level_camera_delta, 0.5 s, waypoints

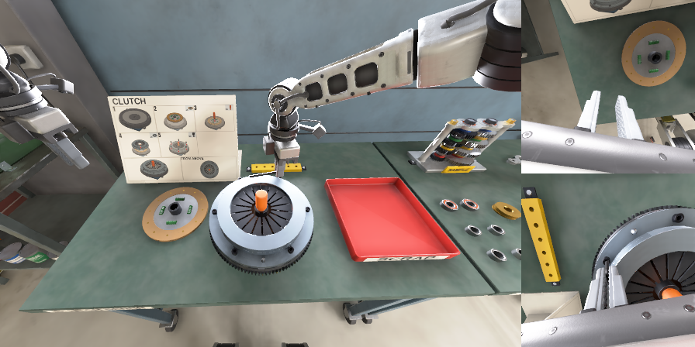R 53 349 358, 0 100 0, 21 0 -98, 5. L -419 258 298, 0 100 0, 94 0 -34, 24. Base. Head 0 45. Camera 490, 0 71 71, 100 0 0

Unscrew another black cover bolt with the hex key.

R501505499500460500495 L500500500 B500500500
